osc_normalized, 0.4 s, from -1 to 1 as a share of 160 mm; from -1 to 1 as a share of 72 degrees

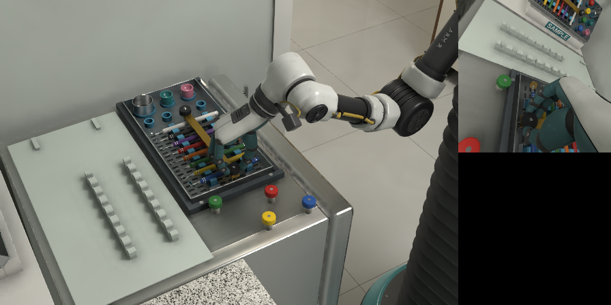R 552 -308 53, 3 -1 -100, 91 -42 3, 17, tips 14 29 124, 24 61 125, 6 61 125, -10 41 57, -22 40 52. Base. Camera 1054 452 901, -41 -63 -67, -83 55 -1

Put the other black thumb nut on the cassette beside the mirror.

[0.004, 0.002, 0.005, 0.003, 0.005, -0.609, 0.94, 0.008, 0.002, 0.001, 0.000, 0.000, 0.000, 0.000, 0.000, 0.000, 0.001, 0.006, -0.008, 0.000, 0.000, 0.000, 0.000, 0.000, 0.000]
